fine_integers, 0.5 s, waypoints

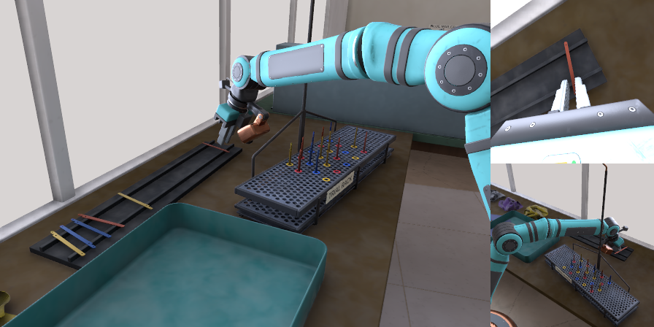R 989 -106 57, 42 5 -91, 10 -100 -1, 13. Base. Camera 189 600 438, 65 -65 -39, -70 -72 2
98856,-10619,5655,-30382,-1450,-6685,1310,0,0,0

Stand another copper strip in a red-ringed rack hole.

96925,-10813,5583,-29397,-1302,-10081,1310,-6,2,3
